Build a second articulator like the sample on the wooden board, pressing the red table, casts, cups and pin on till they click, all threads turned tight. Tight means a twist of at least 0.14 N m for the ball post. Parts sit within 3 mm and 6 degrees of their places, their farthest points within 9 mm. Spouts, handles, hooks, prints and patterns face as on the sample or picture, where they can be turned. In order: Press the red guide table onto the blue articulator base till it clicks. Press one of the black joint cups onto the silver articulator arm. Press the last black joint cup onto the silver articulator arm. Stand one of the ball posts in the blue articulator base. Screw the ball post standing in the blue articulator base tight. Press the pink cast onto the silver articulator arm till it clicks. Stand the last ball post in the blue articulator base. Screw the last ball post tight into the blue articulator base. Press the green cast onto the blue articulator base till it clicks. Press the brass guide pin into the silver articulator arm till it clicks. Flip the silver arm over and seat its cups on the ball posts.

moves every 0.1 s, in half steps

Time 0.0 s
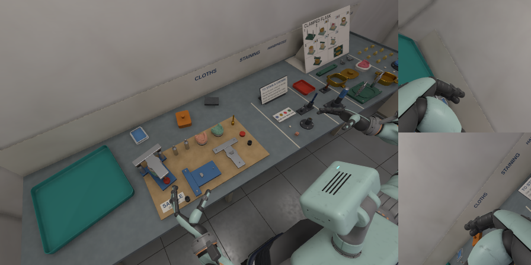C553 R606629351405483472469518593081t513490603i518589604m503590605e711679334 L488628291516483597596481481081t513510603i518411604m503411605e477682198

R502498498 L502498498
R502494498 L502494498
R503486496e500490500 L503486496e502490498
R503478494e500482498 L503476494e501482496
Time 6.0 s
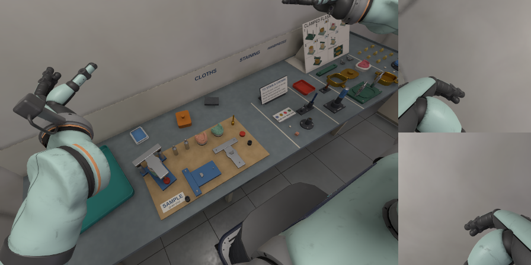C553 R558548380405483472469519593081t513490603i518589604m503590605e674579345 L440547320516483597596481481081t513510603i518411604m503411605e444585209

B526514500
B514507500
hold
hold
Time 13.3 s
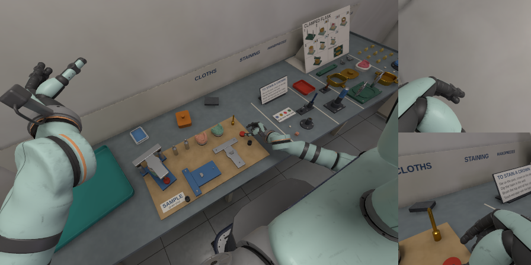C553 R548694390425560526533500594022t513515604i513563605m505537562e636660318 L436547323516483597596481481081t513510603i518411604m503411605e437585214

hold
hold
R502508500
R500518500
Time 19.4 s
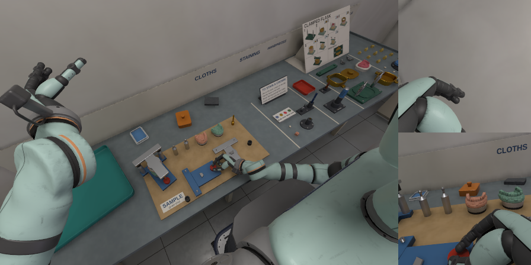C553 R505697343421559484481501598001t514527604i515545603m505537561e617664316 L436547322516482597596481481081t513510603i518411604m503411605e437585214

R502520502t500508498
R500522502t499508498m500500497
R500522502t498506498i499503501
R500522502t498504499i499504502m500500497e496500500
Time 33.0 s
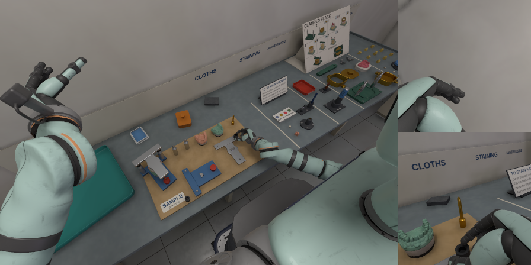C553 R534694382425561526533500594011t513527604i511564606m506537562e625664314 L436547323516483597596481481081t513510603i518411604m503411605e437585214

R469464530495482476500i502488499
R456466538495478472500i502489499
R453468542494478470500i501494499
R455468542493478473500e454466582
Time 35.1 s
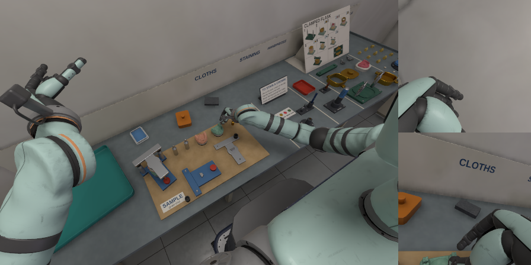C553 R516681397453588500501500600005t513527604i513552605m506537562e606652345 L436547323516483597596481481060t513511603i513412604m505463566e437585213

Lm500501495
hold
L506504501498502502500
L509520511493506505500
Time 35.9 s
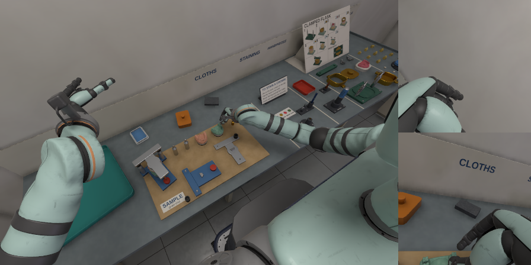C553 R516681397453588500501500600005t513527604i513552605m506537562e606652345 L441566332532504595594485469060t513511603i513412604m505464562e436585215

L543626541466536518500
Re498500500 L550638532466542518500e496508515
Re498500500 L557648521470546518500e496504515
L561652507474548517500e494504515
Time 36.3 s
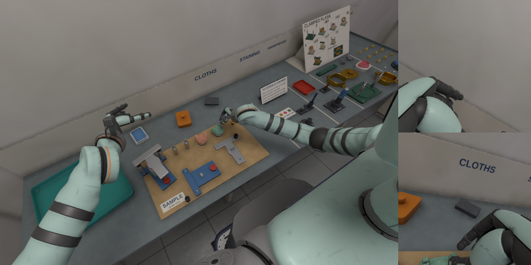C553 R516681397453588500501500600005t513527604i513552605m506537562e606652345 L452598338557530576582487444060t513511603i513412604m505464562e435588219

Re500502502 L564652492480548515500e496504517
L560648479485544512500e496506517
L554640467489540509500e496506517
L549630456493534509500e496504517
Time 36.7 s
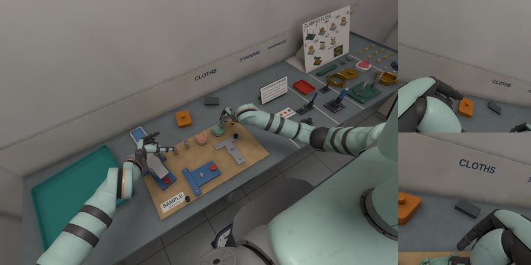C553 R516681397453588500501500600005t513527604i513552605m506537562e606651345 L465631332575542551561487422060t513511603i513412604m505464562e434590222

L540620447499526510500e496502515
L531610442501520512500e496500515
L523598439500514514500e497500512
L515588440500508516500e497500510
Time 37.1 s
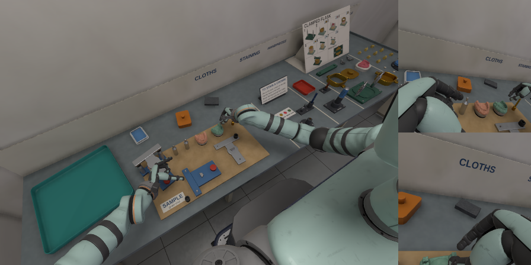C553 R516681397453588500501500600005t513527604i513552605m506537562e606652345 L470655320577549542551493414060t513511603i513412604m505464562e433591224

L507574441500504516500e499502508
L501564443498502516500e499500508
L500550450498502514500e499498508
L499536460499502512500e499498506
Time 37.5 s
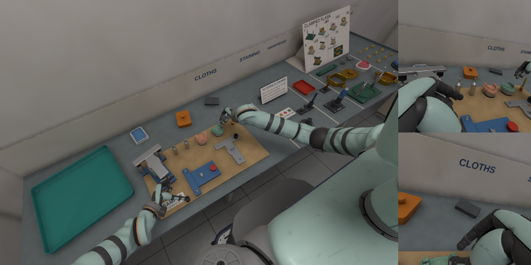C553 R516681397453588500501500600005t513527604i513552605m506537562e606651345 L470669308571557541550499414060t513511603i513412604m505464562e433590225

L499526472499500510500e498498502
L500514484497500506500
L501502494499500504500
hold
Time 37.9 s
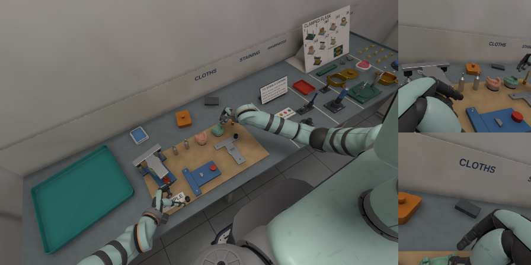C553 R516681397453588500501500600005t513527604i513552605m506537562e606652345 L469672305569560541551500414060t513511603i513412604m505464562e433591226

L504496500500500500500
L504498500
L502500500t500498501i500503501
L502508500t500492501i500508501
L504520500t500489501i500512501
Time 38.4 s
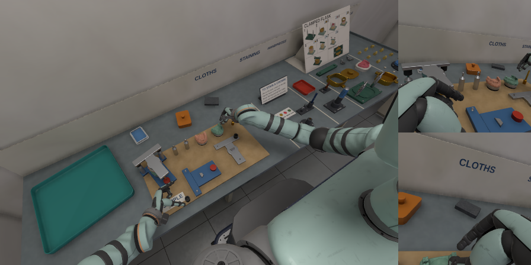C553 R516681397453588500501500600005t513527604i513552605m506537562e606652345 L469673305569560541551500414057t513509604i513416605m505464562e433591226

L504542498t500488501i500511500
L504562498
L504570500t500493499i500506499
L504568500t500496498i500510499
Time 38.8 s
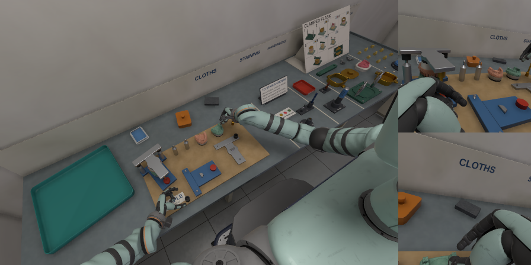C553 R516681397453588500501500600005t513527604i513552605m506537562e606652345 L470686305569560540550500414038t513496605i513427605m505464562e433601231

L504550498t500493499i500511500
L504528498t500490500i500510500
L502512500t500489500i500505500
Lt500496500i500504499
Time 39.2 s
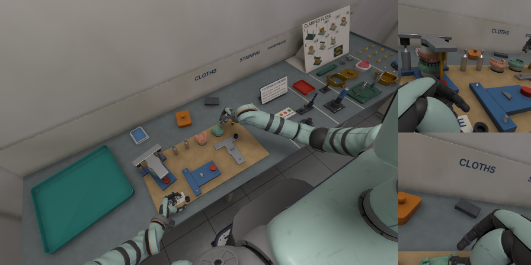C553 R516681397453588500501500600005t513527604i513552605m506537562e606652345 L470695305569560541551500414023t513487605i513439605m505464562e434608233

Lt501481496i502521494m500500498
Lt500498500i500501500m500499500
Lt500492498i500506499
Lt499504501i498490502m500500501
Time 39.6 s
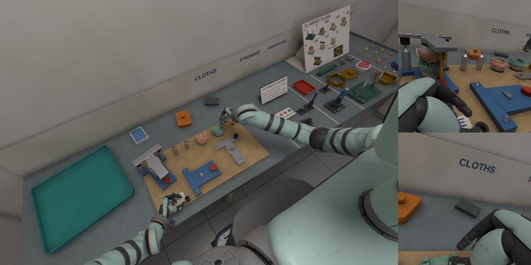C553 R516681397453588500501500600005t513527604i513552605m506537562e606652345 L470695305569560541551500414011t513478604i514447604m505463562e434608233

L504494498i499494501
hold
Lt500502501i500497501
L502496500
hold
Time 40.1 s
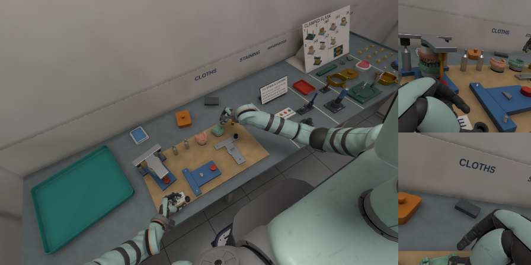C553 R516681397453588500501500600005t513527604i513552605m506537562e606652345 L470694305569560541551500414016t513481605i513440605m505463562e434608233

hold
L506504503
L511512507
L515520510
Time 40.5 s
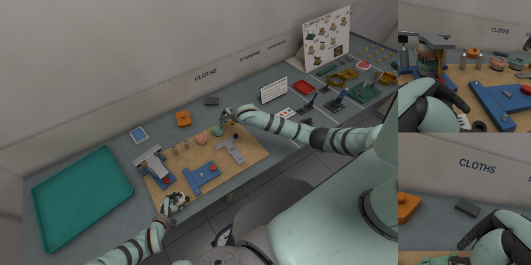C553 R516681397453588500501500600005t513527604i513552605m506537562e606652345 L471696306569560541551500414016t513481605i513440605m505464562e435609234

L519524510
L517520508e506522519
L513514506t500496500i500503500
L509508505t500494500i500505500
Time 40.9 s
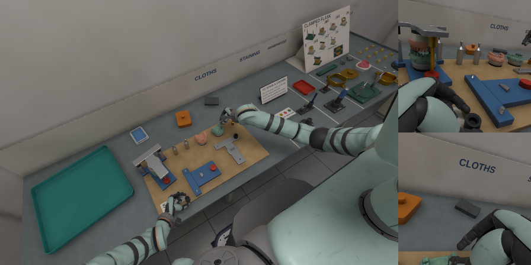C553 R516681397453588500501500600005t513527604i513552605m506537562e606652345 L474701308569560540551500414014t513479605i513441606m505464562e436614237

L506504501t500494500i500505500
Lt500495500i500506500
Li500504500
Lt500496499i500505499
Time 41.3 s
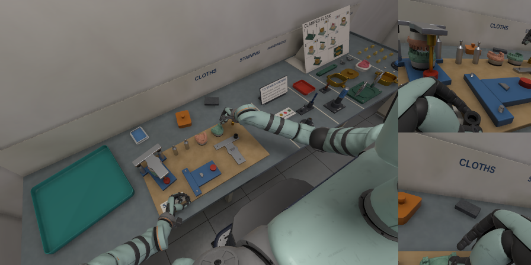C553 R516681397453588500501500600005t513527604i513552605m506537562e606652345 L474702308569560541551500414009t513476605i513445606m505464562e436615238

Lt500492497i501508497m500500498
Lt501489496i502511496m500500497
L502496500
L502484500t501488497i502511497m500500497
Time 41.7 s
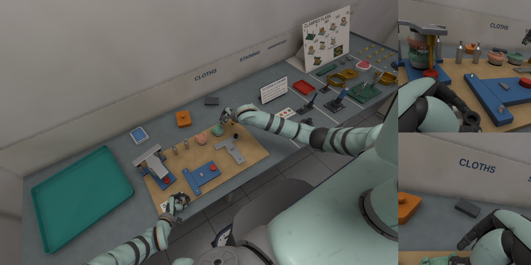C553 R516681397453588500501500600005t513527604i513552605m506537562e606652345 L474701308569560540551500414007t513475604i513446605m505463560e436615238

L507472505m500500497
L520468528
L533470552
L545474573i501511497m500500497
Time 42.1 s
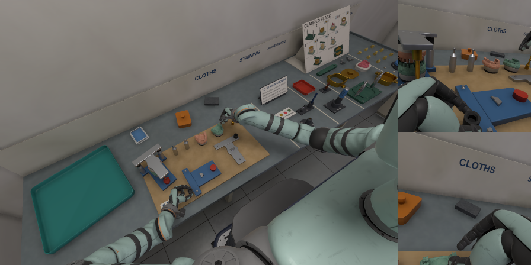C553 R516681397453588500501500600005t513527604i513552605m506537562e606652345 L479695316569560541551500414007t513475604i514446605m505463557e435613239

L553482584
L555488590e516518579
L555494590500500500500m500499498e521514590
L555496590e529506603
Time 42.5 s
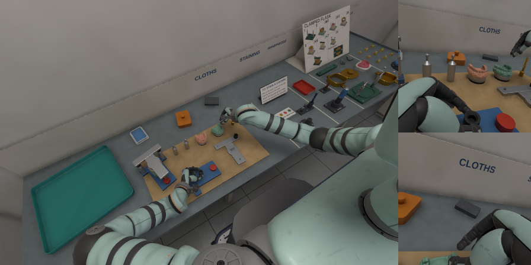C553 R516682397453588500501500600005t513527604i513552605m506537562e606652345 L490694337569560540550500414007t513474604i513446605m505463554e439617256

L553496590e538496612
L553498590e548492609
L553500588e554496598
L550500582e556504580
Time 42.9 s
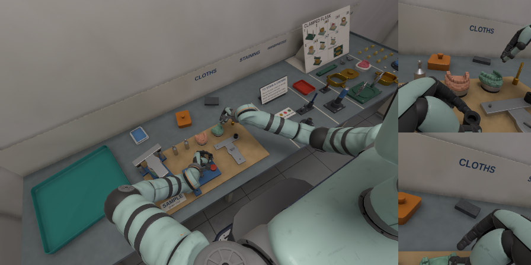C553 R516682397453588500501500600005t513527604i513552605m506537562e606652345 L502694357569560540550500414008t513474604i513446605m505462553e448617279

L545500573
L533500552
L520500530
L509498511
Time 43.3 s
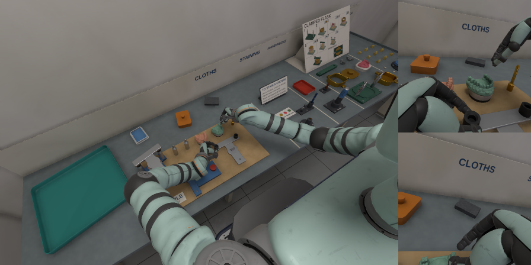C553 R516682397453588500501500600005t513527604i513552605m506537562e606651345 L508695368569560540550500414008t513474604i513446605m505462553e457618289

hold
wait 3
L500498498
hold
hold
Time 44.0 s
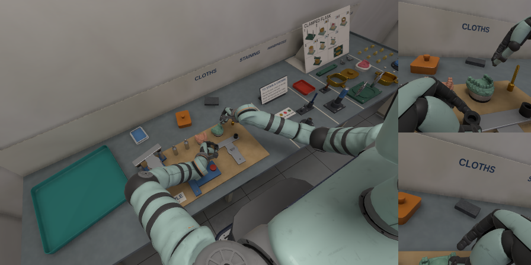C553 R516681397453588500501500600005t513527604i513552605m506537562e606651345 L508695368569560540551500414008t513474604i513446605m505462553e457619289

L503496508
L506494517
L507494521498500500500
L506496519e519496522
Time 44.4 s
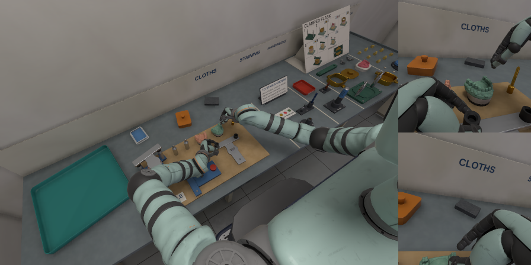C553 R516681397453588500501500600005t513527604i513552605m506537562e606651345 L508695371569560540551500414008t513474604i513446605m505462553e459618291

L505496511
hold
hold
hold
